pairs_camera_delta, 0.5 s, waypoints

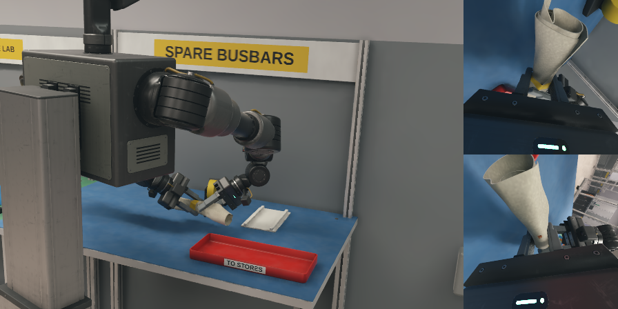R -90 179 1643, -83 56 1, -40 -57 -71, 24. L -112 171 1664, 77 56 31, 43 -81 40, 34. Base. Camera 1514, 4 -97 -23

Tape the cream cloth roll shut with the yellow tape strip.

R: position x=-2 y=-3 z=+2 rotation rx=+0.4 ry=+0.0 rz=+0.3 grip=-2 | L: position x=+1 y=+2 z=-3 rotation rx=+0.0 ry=+1.0 rz=+0.9 grip=-2 | base forward=+0 left=+0 turn_left=+0.0
